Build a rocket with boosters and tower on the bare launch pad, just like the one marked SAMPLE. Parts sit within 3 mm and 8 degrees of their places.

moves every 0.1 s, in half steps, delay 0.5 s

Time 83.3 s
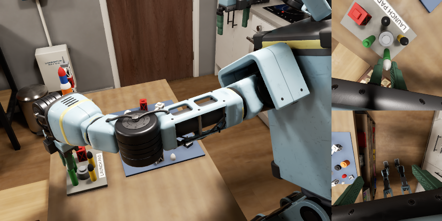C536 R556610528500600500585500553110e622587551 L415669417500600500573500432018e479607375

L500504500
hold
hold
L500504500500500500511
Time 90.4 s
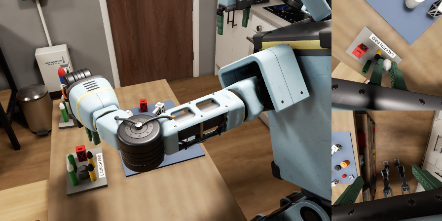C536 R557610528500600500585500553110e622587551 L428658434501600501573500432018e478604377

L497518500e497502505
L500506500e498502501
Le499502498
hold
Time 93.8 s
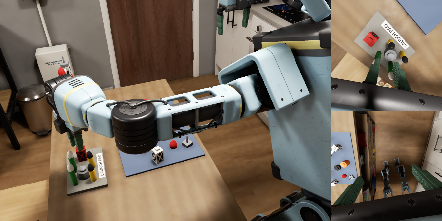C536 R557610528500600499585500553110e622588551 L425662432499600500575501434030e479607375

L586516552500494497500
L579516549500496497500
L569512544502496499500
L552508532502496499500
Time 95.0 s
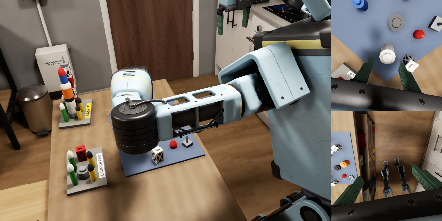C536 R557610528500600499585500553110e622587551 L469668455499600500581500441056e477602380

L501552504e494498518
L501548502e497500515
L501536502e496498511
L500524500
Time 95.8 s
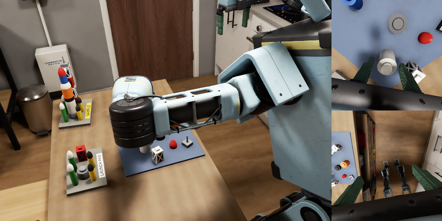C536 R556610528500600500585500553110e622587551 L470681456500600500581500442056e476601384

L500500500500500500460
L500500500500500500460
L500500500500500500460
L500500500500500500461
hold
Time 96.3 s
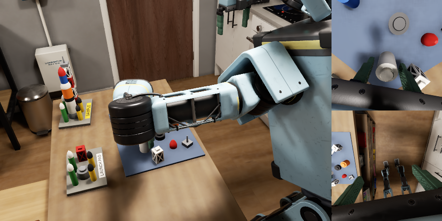C536 R557610528500600500585500553110e622588551 L470683456500600500581500442056e475601384

hold
L500488500
L500468500
L489450493500494500500
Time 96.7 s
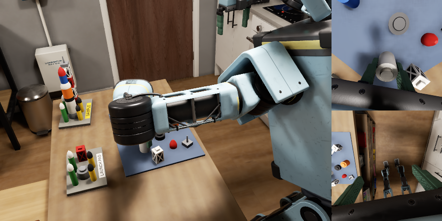C536 R557610528500600499585500553110e622588551 L470683456500600500581500442038e475601384

L469442481500482500500
L450446471500472500500
L440458464500466500500
L433466459498462501500
L430470459498462501500
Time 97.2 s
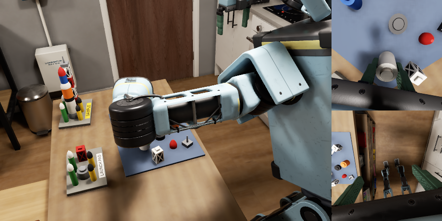C536 R557610529500600499585500553110e622588551 L469677456500600500582500443038e476602382

L429472457500462500500
L429476457498464501500
L426480457498464501500
L426480457498462501500
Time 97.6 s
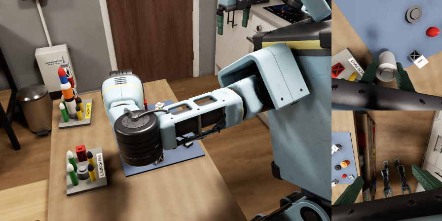C536 R556610528500600499585500553110e622588551 L456666448500600500594500465038e480608375

L428486456498462501500
L427492454500464503500
L433510459500468503500
L446530469498472501500
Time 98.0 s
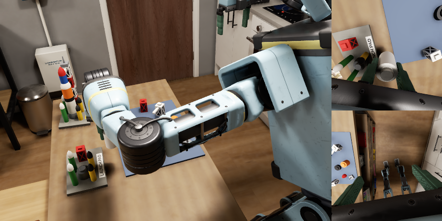C536 R557610528500600499585500553110e622588551 L440661439500600500600500493038e481610373

L465540479498480501500
L485538491
L497528497
hold
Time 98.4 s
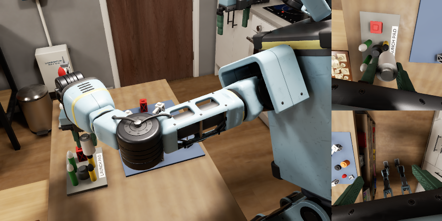C536 R557610528500600500585500553110e622588551 L425660429500600500598500520038e479608375

hold
hold
L501510502
L504520502
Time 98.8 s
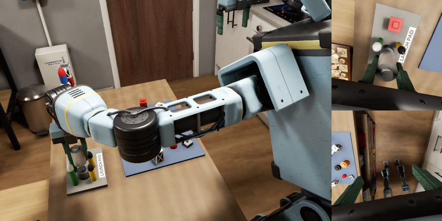C536 R556610528500600499585500553110e622588551 L420668426500600500596500529038e478606377

L503520500
L500516500
L500512500
L500510500
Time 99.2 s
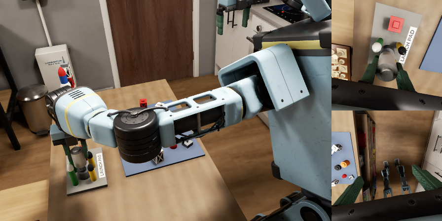C536 R557610528500600500585500553110e622588551 L420669427500600500596500529038e478606377

L500510500
L500508500
L500508500
L500508500
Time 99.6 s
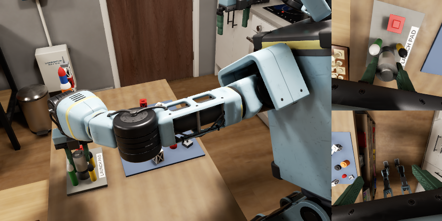C536 R556610528500600500585500553110e622588551 L421673427500600500596500529038e478606377

hold
hold
L500500500
hold
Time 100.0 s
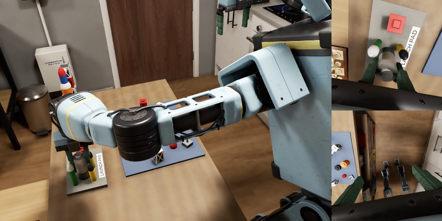C536 R556610528500600500585500553110e622588551 L421675427500600500596500529038e478605378

hold
hold
L500500500500500500511
hold
hold
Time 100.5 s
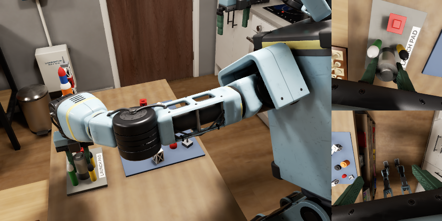C536 R556610528500600499585500553110e622588551 L421675427500600500596500529038e478605378

hold
hold
hold
L500478500
L501454502500498500500
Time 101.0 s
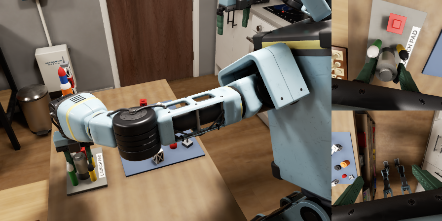C536 R557610528500600500585500553110e622588551 L421675427500600500596500529049e478605378

L515434506500496500500
L534428511500494500500
L565452517500492500500
L590482522500488500496
L601506526502486499500e524550470
L601518526500486497500
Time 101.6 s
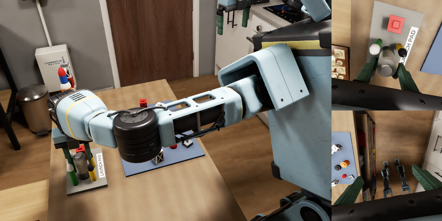C536 R556610528500600499585500553110e622588551 L421668427500600500596500530049e479607376

L603524525500486497500
L604528526502486499500
L603530525499486498500
L603528525500486497500
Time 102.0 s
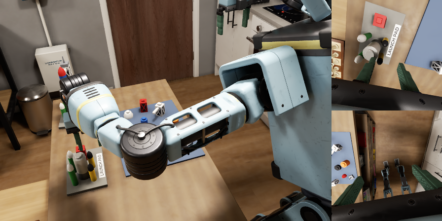C536 R557610528500600499585500553110e622588551 L437659431499600500593501536045e484618369

L597526524500488497500
L586524520500488497500
L567518515502492499500
L544514510502496499500e499494498
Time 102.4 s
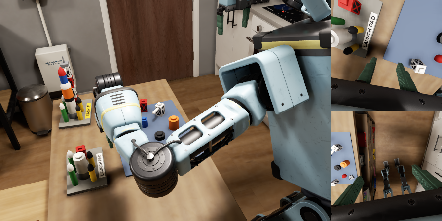C536 R557610528500600499585500553110e622588551 L459665436499600500589501546045e488625366

L524508504500498497500
hold
hold
hold
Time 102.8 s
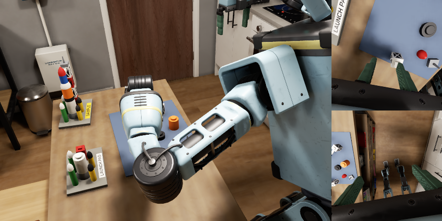C536 R557610528500600500585500553110e622588551 L478670441499600500584501554045e489626365

L500526500500498500500
L499552498
L499556498
L500548500
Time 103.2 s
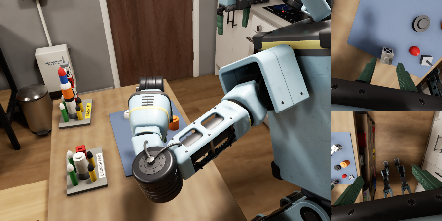C536 R556610528500600500585500553110e622588551 L482671441500600500583500555045e488625365

L502538499
L502524499
L500512500
hold
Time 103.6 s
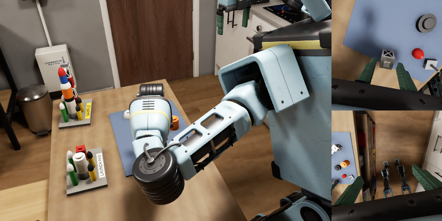C536 R557610528500600499585500553110e622588551 L482679441500600500583500556045e489626365

L500500500
hold
L500500500500500500460
L500500500500500500460
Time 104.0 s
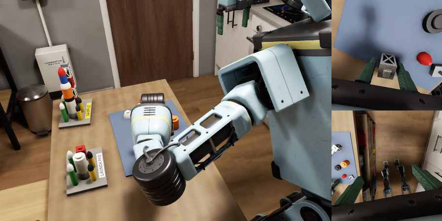C536 R557610528500600500585500553110e622588551 L482685441500600500583500556045e489627365

L500500500500500500461
hold
L500496500
L498482501
L491466502
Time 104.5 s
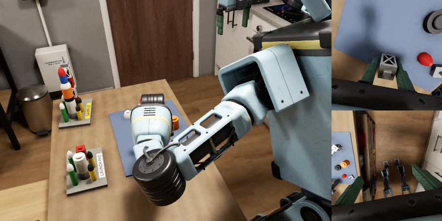C536 R557610528500600500585500553110e622588551 L482685441500600500583500556030e489627365

L464456503500504500500
L436456503500508500500
L417460506500512500500
L409464505498512501500
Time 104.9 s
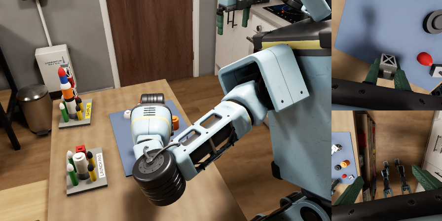C536 R556610528500600499585500553110e622588551 L482684441500600500583500556029e489627365

L406466504498512501500
L407468506500512500500
L406468504500512500500
L406468504500512503500
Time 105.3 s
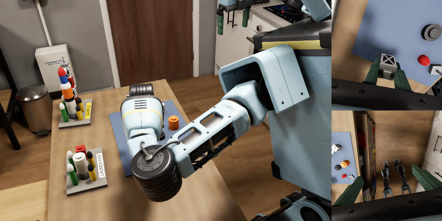C536 R557610528500600500585500553110e622588551 L470675442500600500586499551029e486623367

L406470504500512503500
L406472504498512501500
L404474506498512501500e479432566
L407480506501512502500
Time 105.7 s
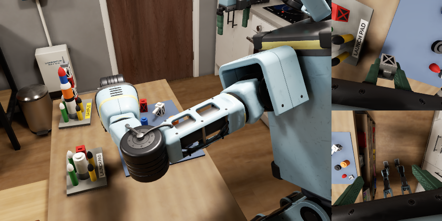C536 R557610528500600500585500553110e622588551 L449667443501600500590499543029e480611374

L421496505501510502500
L437510505500508503500
L464522501
L486524499
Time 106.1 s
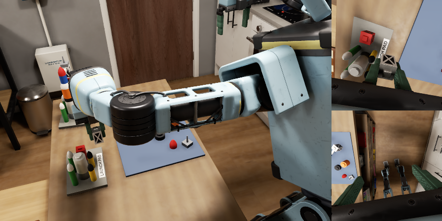C536 R557610528500600500585500553110e622588551 L428661445501600500594500534029e476595386

L499516498500500500500
hold
hold
hold
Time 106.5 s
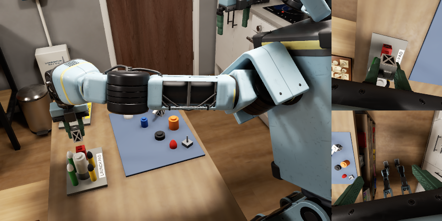C536 R556610529500600500585500553110e622588551 L414663446500600500596500529029e473591399

L503512500
L506524501
L506524501
L503516500
L500512500
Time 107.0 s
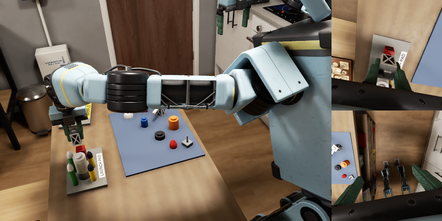C536 R557610528500600500585500553110e622588551 L414665446500600500596500529029e473592399

L500510500
L500510500
L500508500
L500508500
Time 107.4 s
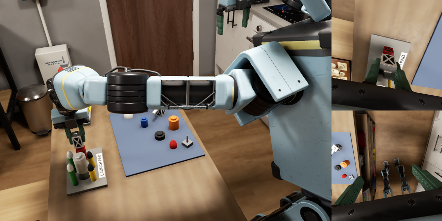C536 R556610528500600499585500553110e622588551 L415669446500600500596500529029e472593399

L500508500
hold
hold
hold
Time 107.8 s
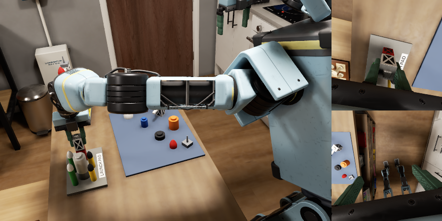C536 R557610528500600500585500553110e622588551 L415671446500600500596500529029e472593400

L500500500
hold
hold
hold
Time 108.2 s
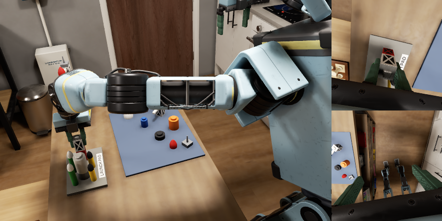C536 R557610528500600499585500553110e622588551 L415672446500600500596500529029e472594400

L500502500500500500511
hold
hold
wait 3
L500478500
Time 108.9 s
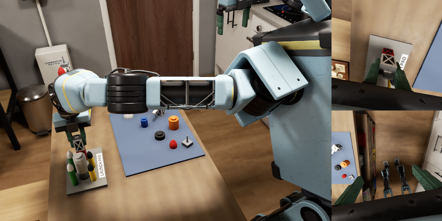C536 R557610528500600500585500553110e622588551 L415672446500600500596500529037e472594400

L503456500
L512436506
L529428510
L557450523
L583482533500500500516
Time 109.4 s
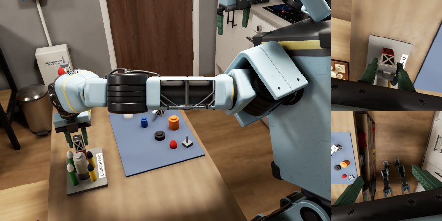C536 R556610528500600499585500553110e622588551 L415670446500600500596500529040e472593400

L593508535
L593520538
L593526538
L594530537
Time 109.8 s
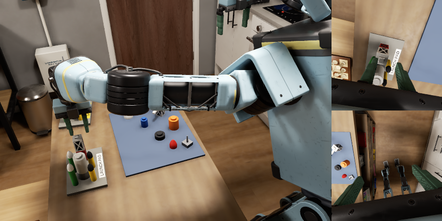C536 R557610528500600499585500553110e622588551 L422657449500600500596500529040e474589393

L593530535
L593530535502500499500
L591530536e495492522
L591528536
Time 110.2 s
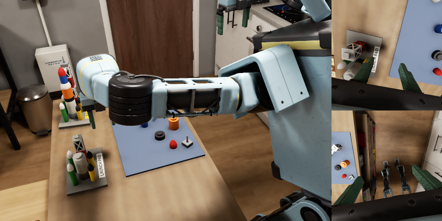C536 R557610528500600499585500553110e622588551 L443660457499600499596501529056e475591389

L585526534
L576524531
L557518523503500497500
L540512514
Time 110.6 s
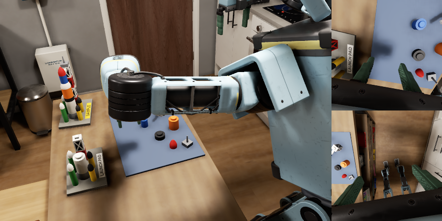C536 R557610528500600500585500553110e622588551 L463667465499600499596501529056e475589392

L519506508
hold
L500500500
hold
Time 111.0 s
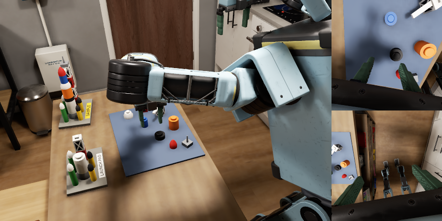C536 R557610529500600499585500553110e622588551 L480672471499600500596501529056e474585401

L500504500
L501520502
L505536503
L504550502
L503554500
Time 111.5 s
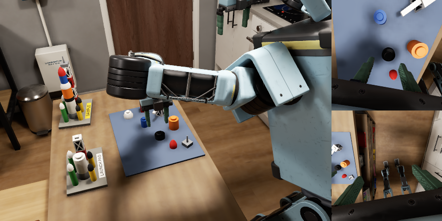C536 R557610528500600500585500553110e622588551 L482673472500600500596500529056e474585403

L502546499500502500500
L500534500
L500522500500500500500
L500516500
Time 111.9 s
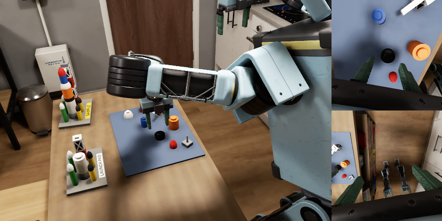C536 R557610528500600500585500553110e622588551 L483678472500600500596500529056e473586407

hold
L500502500
hold
hold
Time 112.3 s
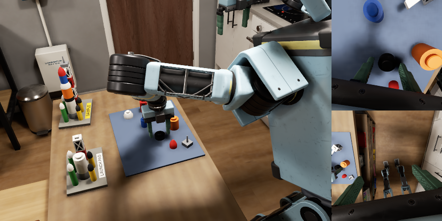C536 R557610528500600500585500553110e622588551 L483688472500600500596500529056e472588411

L500500500500500500460
L500500500500500500460
L500500500500500500460
L500500500500500500461
hold
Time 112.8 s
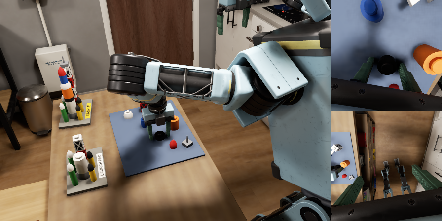C536 R557610528500600500585500553110e622588551 L483689472500600500596500529056e472588412

hold
L500490500
L497472500
L483458488
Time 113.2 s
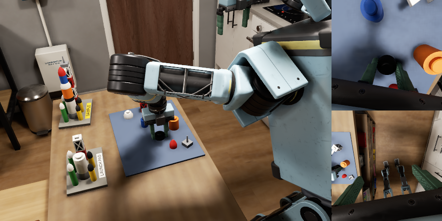C536 R557610528500600499585500553110e622588551 L483689472500600500596500529039e472588412

L459454469
L441454455e509518416
L433456449e512532413
L427460446e514542419
L425462445e517548429
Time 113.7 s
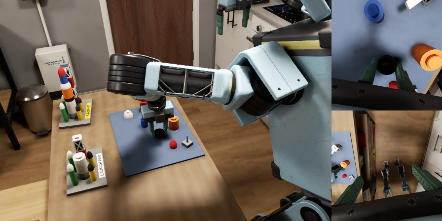C536 R557610529500600499585500553110e622588551 L482683471500600500596500529038e472587407

L426464444e516552441
L425464442e515556455
L423462444497498503500e513548466
L425464445
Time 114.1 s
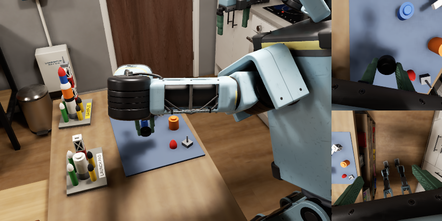C536 R556610528500600500585500553110e622588551 L467674461500600501596499528038e475594388

L422464445
L423464444
L422466442
L422468442
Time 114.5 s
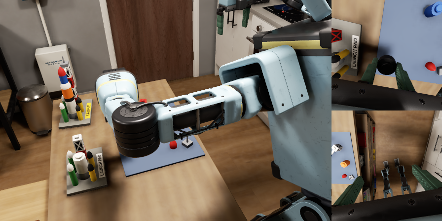C536 R557610528500600499585500553110e622588551 L451666449500600501596499529038e479606377

L429480447
L438496455
L456510468
L480522485
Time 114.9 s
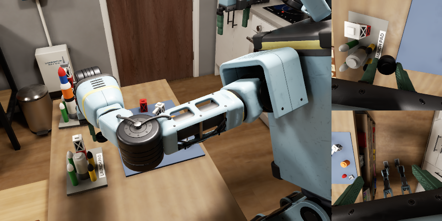C536 R557610528500600499585500553110e622588551 L434658436500600501596500529038e480610374

L492520496498500501500
hold
hold
hold
